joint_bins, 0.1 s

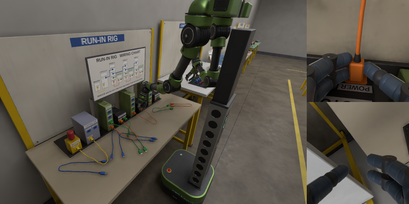R joints 42 -16 125 -20 -86 -100, 347 -448 244, 41 8 -91, 41 87 26, 23, tips 0 -21 146, 12 20 147, -12 19 146. L joints -19 16 59 -36 -84 -63, 540 124 55, 10 -7 -99, 3 100 -7, 13, tips 0 14 145, 12 -16 147, -12 -16 146. Torso joints 817. Base. Camera -258 1066 843, 50 -71 -50, -80 -60 5

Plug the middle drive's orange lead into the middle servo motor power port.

128 128 128 128 128 128 46 128 128 128 128 128 128 128 128 128 128 128 128 128 128 128 32 128 129 128 128 127 128 128 127 128 128 128 128 128
